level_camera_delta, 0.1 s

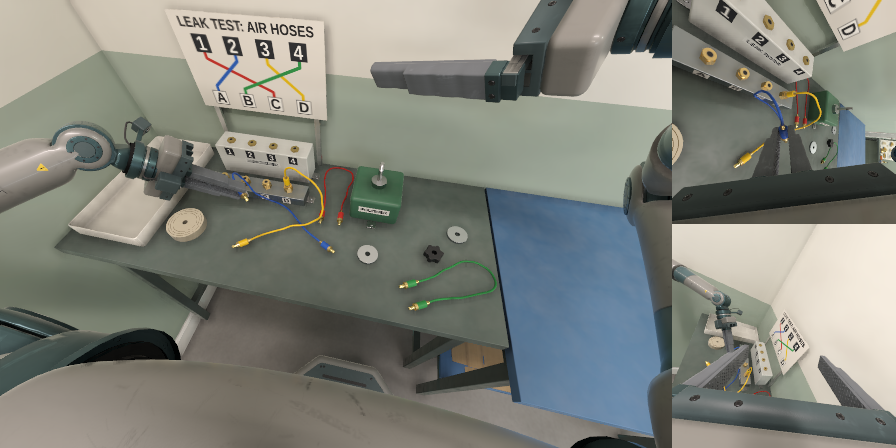R 89 102 336, -69 29 67, 54 -41 74, 128. L -231 445 411, 69 68 25, 67 -73 14, 15. Camera 1397, 0 82 58, 100 0 0

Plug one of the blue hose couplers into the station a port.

R500500500500500500500 L466495528530500516485
